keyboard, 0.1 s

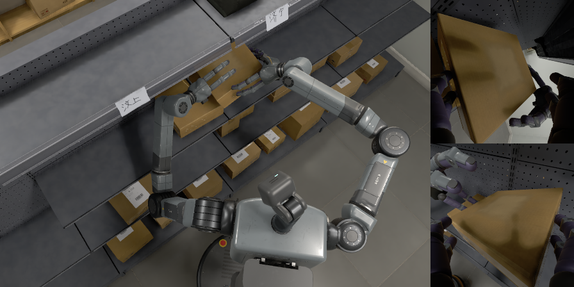R 145 1309 981, -76 54 36, 39 -6 92, 151, tips 22 -104 166, 22 104 165, -22 105 165, -22 -104 166. L 34 1315 950, 63 29 72, 47 -88 -6, 151, tips 22 100 168, 22 -102 167, -22 -102 167, -22 100 169. Camera 1919, 1 90 43, 100 -1 0

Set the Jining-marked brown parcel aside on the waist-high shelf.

R> d4 r2 w5 i1 l1 L> d3 f1 w5 l1 middle 0 2 0
